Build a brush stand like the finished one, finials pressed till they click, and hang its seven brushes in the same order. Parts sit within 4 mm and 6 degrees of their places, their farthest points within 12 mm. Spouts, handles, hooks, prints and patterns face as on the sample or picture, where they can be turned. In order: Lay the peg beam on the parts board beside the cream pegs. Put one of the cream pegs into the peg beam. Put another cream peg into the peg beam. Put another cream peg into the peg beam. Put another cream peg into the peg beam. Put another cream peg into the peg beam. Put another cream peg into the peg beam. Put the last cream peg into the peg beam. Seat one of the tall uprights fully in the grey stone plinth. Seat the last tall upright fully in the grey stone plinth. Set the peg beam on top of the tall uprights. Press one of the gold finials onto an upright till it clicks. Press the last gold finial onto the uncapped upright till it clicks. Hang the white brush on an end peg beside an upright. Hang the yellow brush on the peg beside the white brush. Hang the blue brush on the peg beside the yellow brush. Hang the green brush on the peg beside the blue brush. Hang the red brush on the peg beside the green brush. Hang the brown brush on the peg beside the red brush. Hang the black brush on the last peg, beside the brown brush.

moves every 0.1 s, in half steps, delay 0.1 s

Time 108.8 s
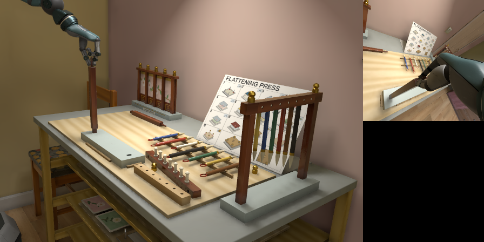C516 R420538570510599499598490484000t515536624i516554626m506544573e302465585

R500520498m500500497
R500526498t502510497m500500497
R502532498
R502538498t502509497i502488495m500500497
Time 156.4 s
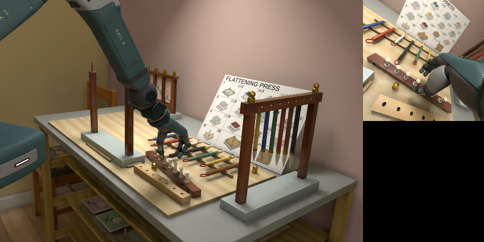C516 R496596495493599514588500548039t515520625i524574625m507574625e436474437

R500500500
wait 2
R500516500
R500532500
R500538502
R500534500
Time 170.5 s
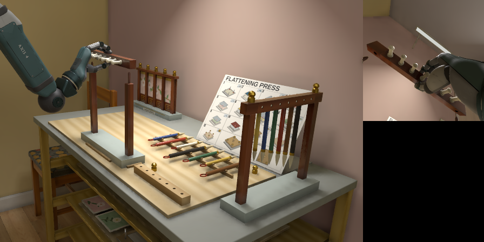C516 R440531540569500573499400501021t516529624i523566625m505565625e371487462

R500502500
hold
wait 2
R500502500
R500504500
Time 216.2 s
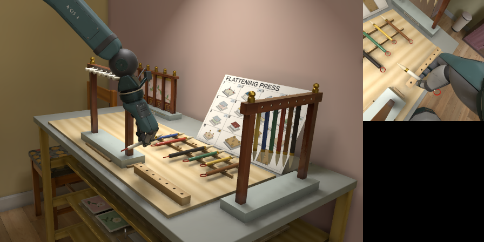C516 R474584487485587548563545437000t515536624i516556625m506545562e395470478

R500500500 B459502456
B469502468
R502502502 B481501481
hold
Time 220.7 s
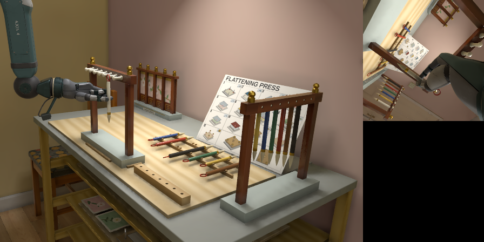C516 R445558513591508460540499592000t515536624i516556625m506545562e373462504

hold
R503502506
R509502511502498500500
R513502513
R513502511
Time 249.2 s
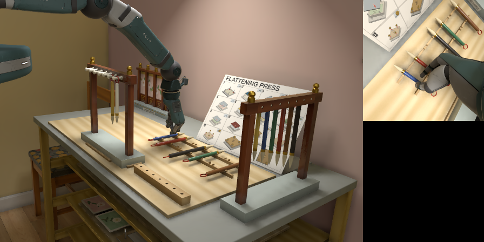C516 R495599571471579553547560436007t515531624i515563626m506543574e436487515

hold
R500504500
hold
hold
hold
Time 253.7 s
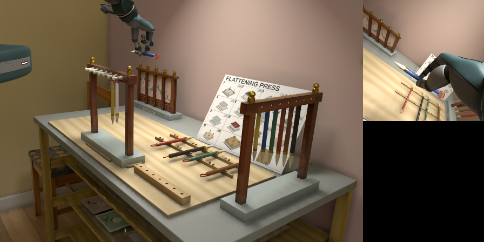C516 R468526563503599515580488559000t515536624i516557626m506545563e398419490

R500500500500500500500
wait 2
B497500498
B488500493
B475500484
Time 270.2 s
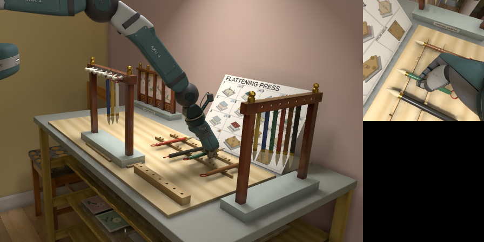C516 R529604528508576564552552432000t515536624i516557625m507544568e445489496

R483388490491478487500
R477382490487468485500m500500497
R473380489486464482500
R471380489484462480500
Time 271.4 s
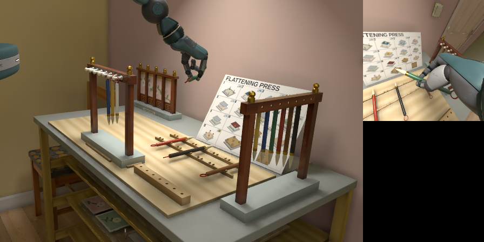C516 R511537519506593537597503477001t515535624i516557625m507545562e416429487

R473452491481476486500
R478468496487484491500
R486484499490490495500
R492490499494494497500
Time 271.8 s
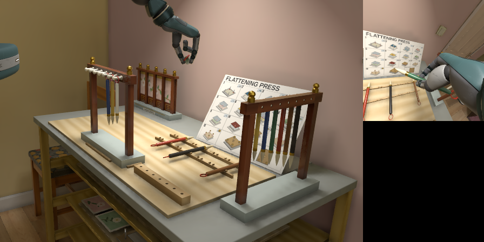C516 R506525516511596525599490495001t515535624i516557625m507545562e406422484

hold
hold
R500500500500500500500
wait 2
B496500503
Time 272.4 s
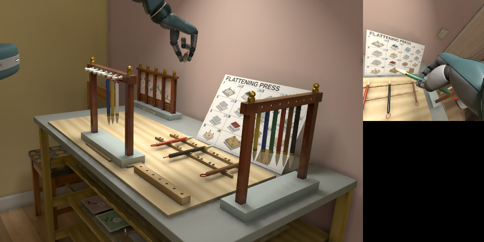C516 R504524516511597523599489499001t515535624i516557625m507545562e405421484

B486500512
B471499525
R492496501 B456498539
B446498548
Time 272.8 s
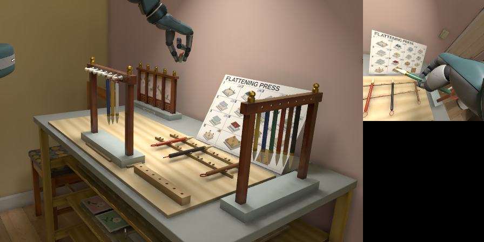C516 R499525520510597523599489502001t515536624i516557625m507545562e399421485

B440497551
R500498498 B440497552
B444497548
B452498540
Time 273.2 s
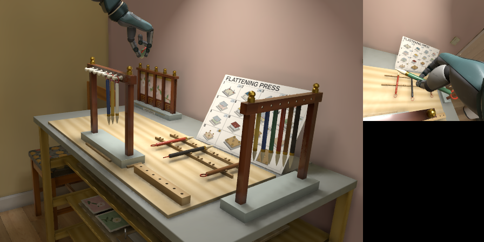C516 R466524536507597525598489516001t515535624i516557625m507545562e373421487

B465499528
R506504499 B480499516
R508504499
hold
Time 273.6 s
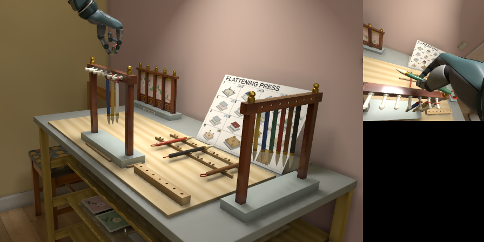C516 R443524543505597525596488525001t515535624i516557625m507545562e356421486

hold
hold
hold
hold
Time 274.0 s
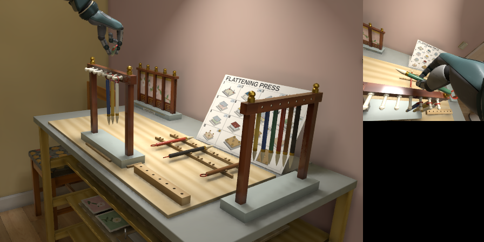C516 R444524543505597525596489525001t515535624i516557625m507545562e356421486

hold
R491498493496496498500
R480496484491490493500
R463492470483480486500
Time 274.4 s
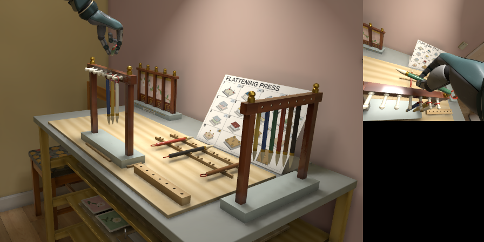C516 R444524543505597524596489526001t515535624i516557625m507545562e356420486

R450494459478472482500
R440496454472466475500
R436504453469462473500
R445522464467460470500
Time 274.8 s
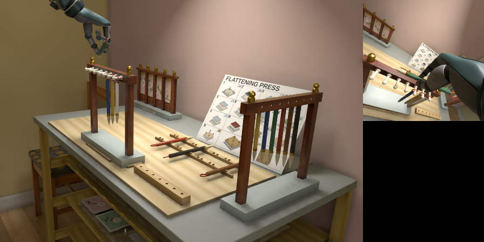C516 R435523535515598511587481545001t515535624i516557625m507545562e348416481

R456542477467460468500
R469560489469462465500
R479572494470462463500
R484578498470464463500
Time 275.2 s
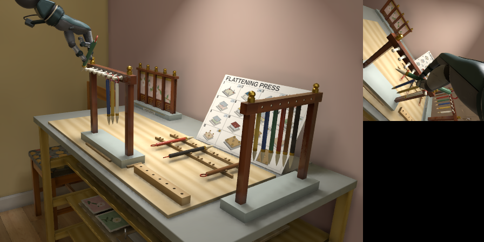C516 R426530528537593497566477572001t515535624i516557625m507545562e346415481

R486580501470466463500
R490582503470466461500
R491582505470468459500
R493582507470470459500
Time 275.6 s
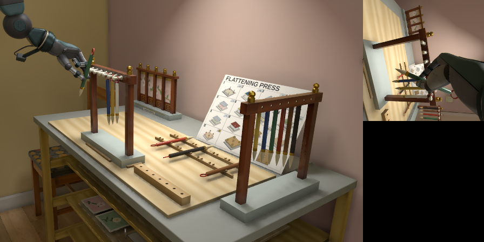C516 R424546528562577490539480590001t515535624i516557625m507545562e361425491

R497580508472472459500
R503572510474476463500
R509560513477482468500
R516538518486488478500
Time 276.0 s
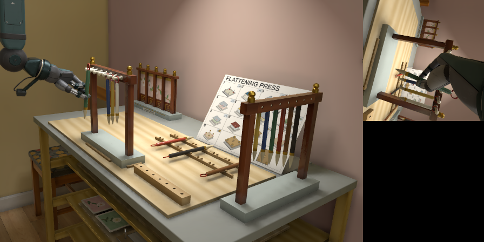C516 R425562530583554491516492598001t515535624i516557625m507545562e376444504

R520520518493494489500
R518508516496498496500
R513502511
hold
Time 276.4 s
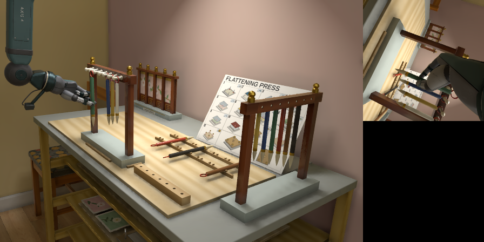C516 R428567533589544492510498600001t515535624i516557625m507545562e380452508

R502498502
hold
hold
R508498505
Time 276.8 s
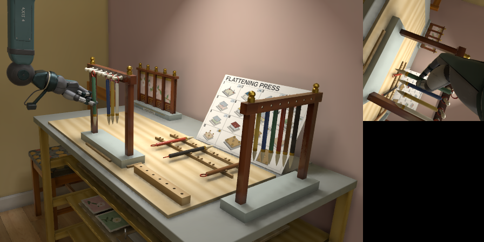C516 R429567534589544492509498600001t515535624i516557625m507545562e380452508

R513498509502500502500
R515500512
R513500511
R513500509
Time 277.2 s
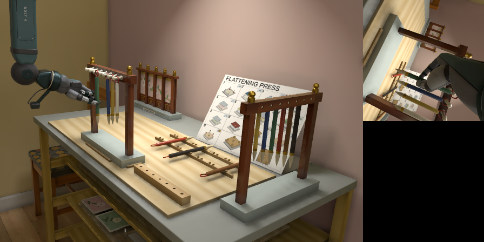C516 R432567536589545492510497599001t515535624i516557625m507545562e380452508

R513500509
R515502510
R515504512
R511504509
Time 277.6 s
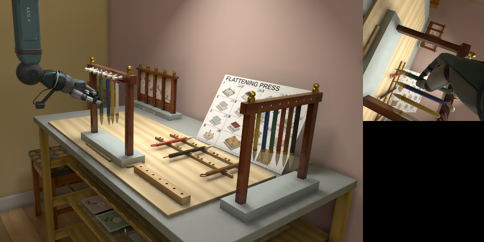C516 R435567538589545492510497599001t515535624i516557625m507545562e380452508

hold
hold
hold
R500504500
Rt502509498i502490497
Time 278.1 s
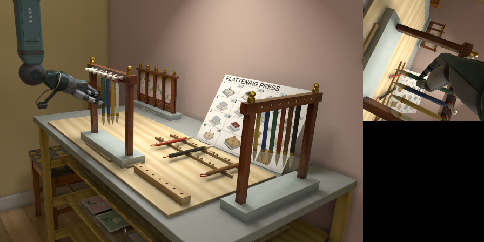C516 R436567539589545493510497599001t515535624i516557625m507545562e380453508

R500504500t501503499i501497499
Rt500499500i500501500
R498502498t500497500i499503500
Rt500495500i499505500
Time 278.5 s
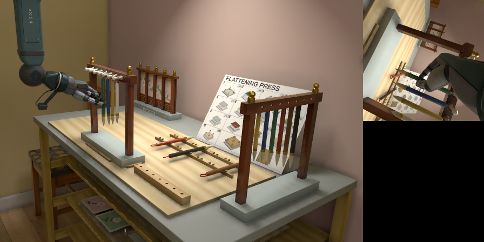C516 R436568539589545493510497600002t515534624i516558626m507545562e381454508

hold
Rt500498500m500500502
Rm500499507
Rm500499505
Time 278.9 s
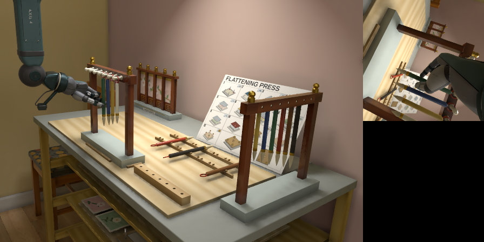C516 R436568538589545493510497599009t515530624i515563626m507545563e381454508

Rm499499507
Rm499500505
Rm500500505
Rm500500502
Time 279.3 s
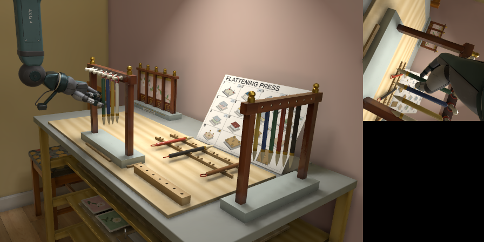C516 R436568538589545493510497599008t515530624i515563626m506543571e381454508

R490500501500498500500m500500502
R474500501500496500500
R458500494505500509500
R450500479512506521500
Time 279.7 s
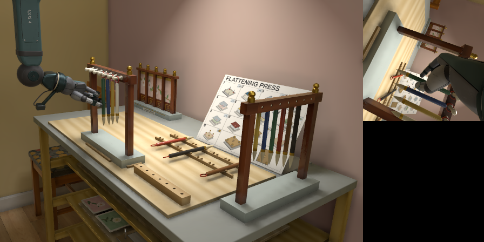C516 R433568539589545494509497600008t515530624i515563626m506543574e380454509

R464500462519518532500
R491500449524530539500
R514502443526538543500
R526502440526542543500
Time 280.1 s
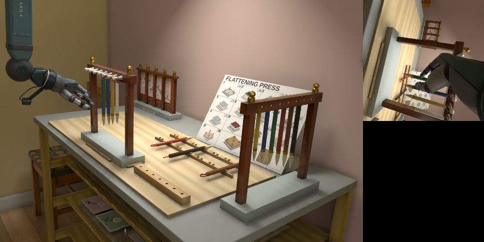C516 R426569532577563491521488597008t515530624i515563626m506543574e378448506

R534500441526544541500
R536500443526546537500
R538502442526546537500
R540504442527548535500
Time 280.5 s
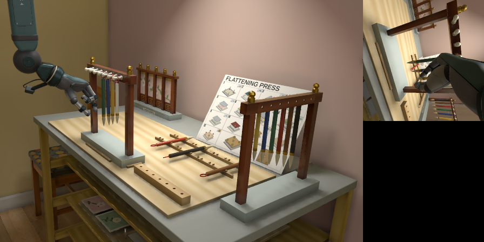C516 R431570520551585485554482582008t515530624i515563626m506543574e379442496

R544504442527550533500
R546504444525550533500
R548504447525550533500
R549506449523550530500
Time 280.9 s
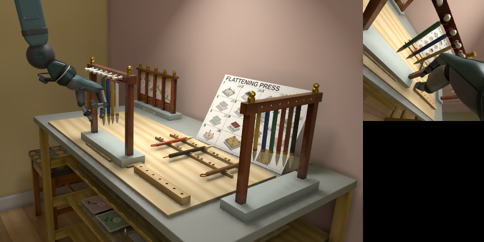C516 R438572509523597490583486554008t515530624i515563626m506543574e381440487

R553506451523550530500
R559508454523552530500
R561508456523552529500
R563508458521552528500
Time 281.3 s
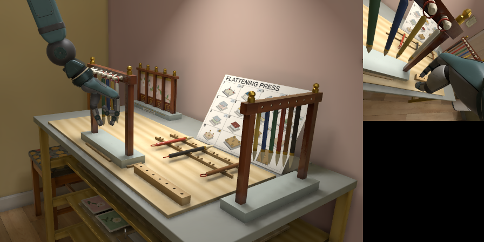C516 R448574500499600503598500519008t515530624i515563626m506543574e384442481

R562508460519552528500
R562510460519554528500
R560512462519556526500
R560514468517554526500
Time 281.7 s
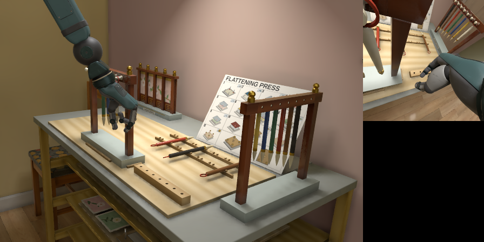C516 R461575493483596521596521483008t515530624i515563626m506543574e390448476

R553514471516552524500
R544516478512546519500
R534514483509538513500
R521510490507528509500
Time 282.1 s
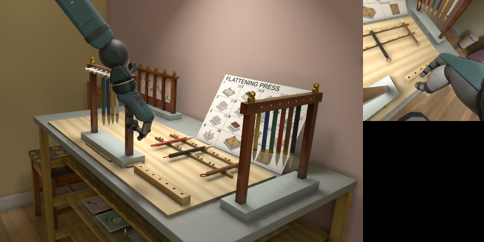C516 R472578488478589539579540453008t515530624i515563626m506543574e396458472

R513508493506520505500
R506506497502512502500
R502502498502506500500
hold
